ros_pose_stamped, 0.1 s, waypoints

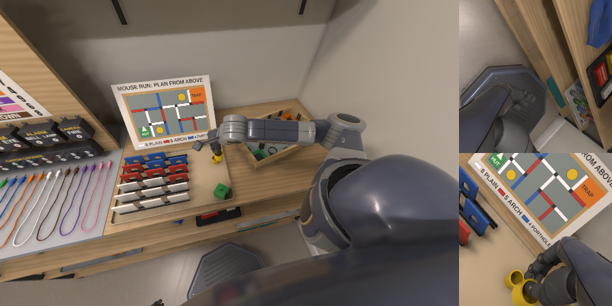R 476 -148 974, 0 0 -100, 100 6 0, 0, tips 15 39 125, 24 51 126, 7 52 125, -10 41 61, -22 40 56. L 99 251 686, 6 -99 -14, -40 -15 90, 96, tips 15 12 123, 21 -106 124, 4 -106 125, -13 -107 122, -28 -104 102. Base. Head -25 52. Camera 100 -31 1465, 55 -26 -79, -42 -91 0
right_pose: {position: {x: 0.4761, y: -0.1478, z: 0.9738}, orientation: {x: 0.684, y: 0.729, z: 0.000, w: 0.001}}
right_gripper: {position: 0.0000}
right_thumb: {thumb_x: 0.0151, thumb_y: 0.0390, thumb_z: 0.1246}
right_index: {index_x: 0.0238, index_y: 0.0514, index_z: 0.1255}
right_middle: {middle_x: 0.0067, middle_y: 0.0524, middle_z: 0.1253}
right_ring: {ring_x: -0.0096, ring_y: 0.0411, ring_z: 0.0611}
right_little: {little_x: -0.0216, little_y: 0.0402, little_z: 0.0556}
left_pose: {position: {x: 0.0987, y: 0.2510, z: 0.6856}, orientation: {x: 0.743, y: -0.134, z: 0.159, w: 0.637}}
left_gripper: {position: 0.0960}
left_thumb: {thumb_x: 0.0150, thumb_y: 0.0120, thumb_z: 0.1231}
left_index: {index_x: 0.0211, index_y: -0.1057, index_z: 0.1242}
left_middle: {middle_x: 0.0040, middle_y: -0.1062, middle_z: 0.1253}
left_ring: {ring_x: -0.0126, ring_y: -0.1069, ring_z: 0.1215}
left_little: {little_x: -0.0282, little_y: -0.1044, little_z: 0.1022}
base: {forward: 0.0000, left: 0.0000, turn_left: 0.000}
head: {pan: -0.434, tilt: 0.913}

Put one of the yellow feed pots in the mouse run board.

right_pose: {position: {x: 0.4672, y: -0.2430, z: 0.9733}, orientation: {x: 0.688, y: 0.726, z: 0.002, w: 0.001}}
right_gripper: {position: 0.0007}
right_thumb: {thumb_x: 0.0151, thumb_y: 0.0430, thumb_z: 0.1229}
right_index: {index_x: 0.0229, index_y: 0.0482, index_z: 0.1244}
right_middle: {middle_x: 0.0065, middle_y: 0.0502, middle_z: 0.1244}
right_ring: {ring_x: -0.0096, ring_y: 0.0408, ring_z: 0.0613}
right_little: {little_x: -0.0213, little_y: 0.0402, little_z: 0.0556}
left_pose: {position: {x: 0.0989, y: 0.2511, z: 0.6857}, orientation: {x: 0.742, y: -0.134, z: 0.159, w: 0.637}}
base: {forward: 0.0004, left: 0.0003, turn_left: 0.001}
head: {pan: -0.429, tilt: 0.911}
